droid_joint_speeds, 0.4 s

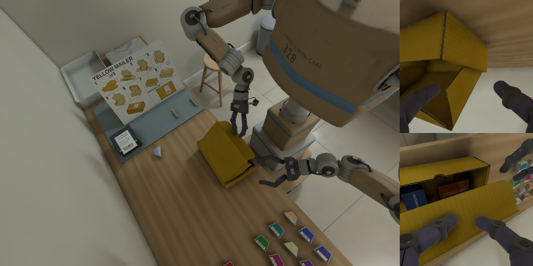R joints 83 19 -113 125 -37 -46 89, 324 -13 185, 38 51 -77, -2 84 54, 21, tips 0 -19 146, 0 18 147. L joints 33 49 -118 116 57 -23 -49, 324 159 115, 75 -50 -44, 51 86 -10, 66, tips 0 42 146, 0 -41 147. Torso joints 619. Base. Camera 588 302 950, -14 -46 -88, -87 49 -11

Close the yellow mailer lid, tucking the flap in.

[0.00, 0.00, 0.00, 0.00, 0.00, 0.00, 0.00, 0.82, 0.000, 0.000, 0.000, 0.000, 0.000, 0.000, 1.15, 0.26, 0.15, -0.23, -2.00, 0.35, 1.84, 0.44, 0.000, 0.000, 0.000, 0.000, 0.000, 0.000, 0.000, 0.000, 0.000, 0.000]
